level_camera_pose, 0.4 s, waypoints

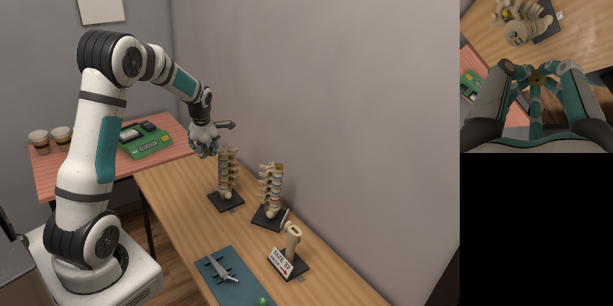R -80 678 1010, 6 97 23, -79 19 -59, 21, tips 0 -17 145, 18 -6 145, 11 17 146, -12 14 146, -17 -5 146. Base. Camera 963, 0 56 83, 100 -1 0
R480670502506597523421519441021t500500500i500500500m500500500r500500500l500500500 B500500500

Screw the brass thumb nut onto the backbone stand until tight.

R484667510500600504433503426021t500529479i464517469m476466465r528470464l540510464
